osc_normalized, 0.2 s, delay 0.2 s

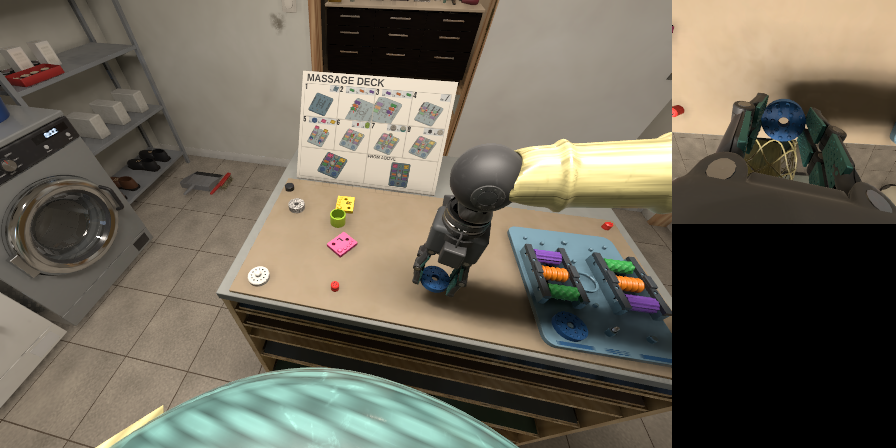R 467 -54 87, 1 1 -100, -9 -100 -2, 51. Camera 125 27 540, 65 23 -73, 34 -94 0

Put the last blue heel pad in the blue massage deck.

[0.036, -0.350, 0.000, 0.000, 0.000, 0.000, 0.23]
